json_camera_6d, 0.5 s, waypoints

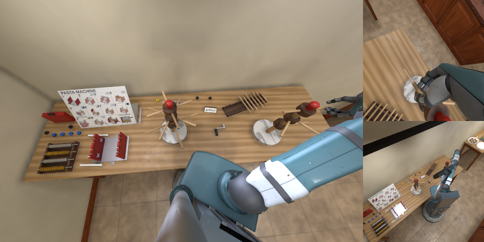R 730 -75 613, -18 -18 97, 23 95 22, 16, tips 15 31 124, 24 62 125, 6 63 126. Base. Camera 1737, 0 -43 -90
{"arm": {"position": [0.730, -0.075, 0.613], "rotation": [0.956, -0.265, 0.128, 0.234, 0.948, 0.218], "gripper": 0.016, "thumb": [0.015, 0.031, 0.124], "index": [0.024, 0.062, 0.125], "middle": [0.006, 0.063, 0.126]}, "base": [0.000, 0.000, 0.000]}

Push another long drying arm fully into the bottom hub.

{"arm": {"position": [0.704, -0.107, 0.607], "rotation": [0.610, -0.720, 0.333, 0.636, 0.694, 0.337], "gripper": 0.016, "thumb": [0.016, 0.031, 0.124], "index": [0.024, 0.062, 0.125], "middle": [0.006, 0.063, 0.126]}, "base": [0.000, 0.000, 0.000]}
